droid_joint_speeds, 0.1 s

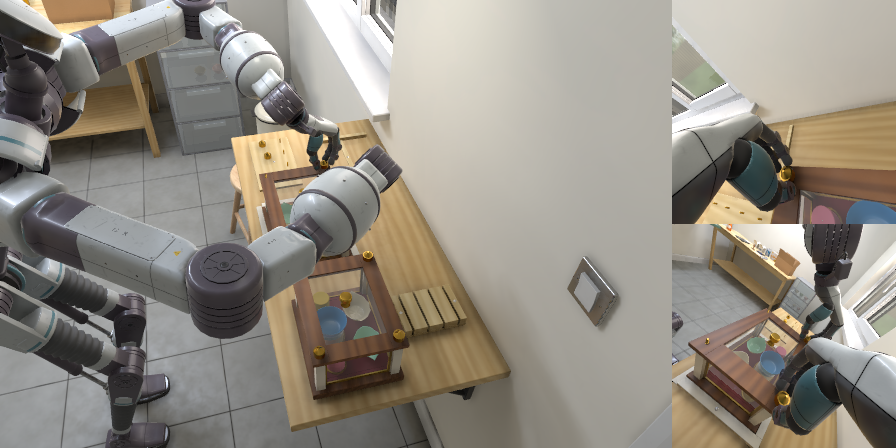R joints 111 43 -92 86 119 -64 -63, 750 -118 170, 2 0 -100, -13 99 0, 24, tips 21 35 153, 34 80 155, 9 80 155. L joints 119 38 -103 109 54 -88 108, 746 115 171, -1 -2 -100, -85 -53 2, 24, tips 22 -36 153, 34 -80 154, 9 -80 155. Torso joints 460. Base. Camera 473 -1040 1067, 19 69 -70, 97 -25 1

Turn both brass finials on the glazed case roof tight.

[-0.01, -0.44, 0.06, -0.58, 0.17, -1.14, -1.51, 0.80, 0.000, 0.000, 0.000, 0.000, 0.000, 0.000, 0.000, 0.000, 0.000, -0.06, -0.43, 0.07, -0.55, 0.66, -0.87, 1.45, 0.80, 0.000, 0.000, 0.000, 0.000, 0.000, 0.000, 0.000, 0.000, 0.000, 0.003, 0.000, 0.000, 0.00]
